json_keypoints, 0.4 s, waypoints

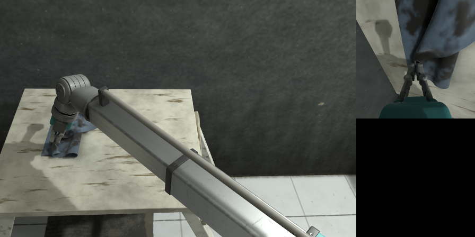R 770 734 745, -1 37 -93, -7 -93 -37, 2. Camera 5 486 1524, 73 -10 -67, -7 -100 6
{"arm": {"points": [770.8, 689.8, 856.5, 770.8, 744.6, 749.2, 769.3, 724.1, 741.0]}}

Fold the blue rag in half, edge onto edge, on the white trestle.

{"arm": {"points": [770.4, 702.1, 854.4, 770.5, 746.7, 742.6, 769.2, 727.6, 736.8]}}
